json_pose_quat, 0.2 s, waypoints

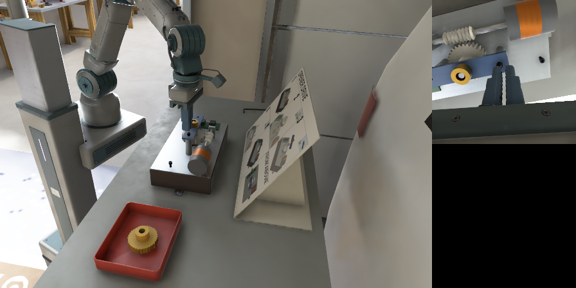R -59 -500 159, -1 0 -100, -98 -20 1, 4. Base. Camera -649 -911 573, 73 40 -55, 50 -86 5
{"arm": {"position": [-0.059, -0.500, 0.159], "rotation": [0.002, 0.775, -0.632, -0.003], "gripper": 0.004}, "base": [0.000, 0.000, 0.000]}

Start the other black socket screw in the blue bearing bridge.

{"arm": {"position": [-0.075, -0.499, 0.157], "rotation": [-0.002, 0.900, -0.436, -0.002], "gripper": 0.008}}
